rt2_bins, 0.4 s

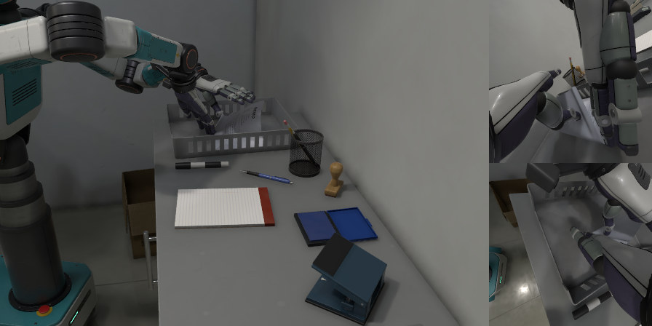R 491 50 814, -33 -30 -90, 50 75 -43, 25, tips 56 104 74, 27 140 92, 4 149 97, -17 141 93, -40 120 81. L 608 129 834, 43 -24 -87, -75 46 -49, 93, tips 15 -29 122, 27 -140 92, 4 -150 96, -18 -141 93, -38 -121 80. Camera 839 -1097 1349, -13 88 -47, 99 15 1

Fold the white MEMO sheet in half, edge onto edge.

0 142 105 141 102 123 172 186 128 128 128 128 128 128 128 128 128 128 128 128 128 128 128 130 124 125 131 125 151 1 128 128 128 128 128 128 128 128 128 128 128 128 128 128 128
